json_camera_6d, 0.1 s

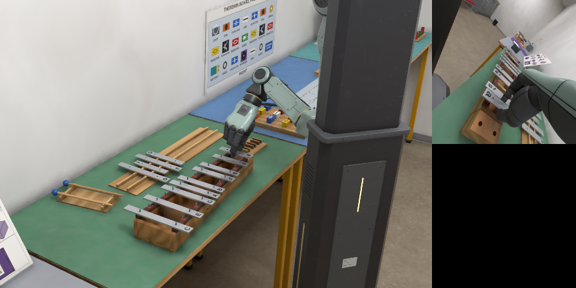R 69 21 1979, -22 87 44, -51 29 -81, 8, tips 20 37 148, 21 75 150, 8 54 76, -13 51 67. Base. Camera 994, 3 -90 -44
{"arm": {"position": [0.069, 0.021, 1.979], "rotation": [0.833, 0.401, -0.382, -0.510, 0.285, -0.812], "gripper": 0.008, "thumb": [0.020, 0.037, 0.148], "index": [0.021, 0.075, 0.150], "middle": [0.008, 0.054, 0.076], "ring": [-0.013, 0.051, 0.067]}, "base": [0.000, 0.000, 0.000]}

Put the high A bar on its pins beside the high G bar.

{"arm": {"position": [0.069, 0.026, 1.981], "rotation": [0.832, 0.400, -0.384, -0.508, 0.270, -0.818], "gripper": 0.000, "thumb": [0.021, 0.047, 0.146], "index": [0.023, 0.065, 0.147], "middle": [0.008, 0.053, 0.077], "ring": [-0.013, 0.051, 0.067]}, "base": [0.000, 0.000, 0.000]}
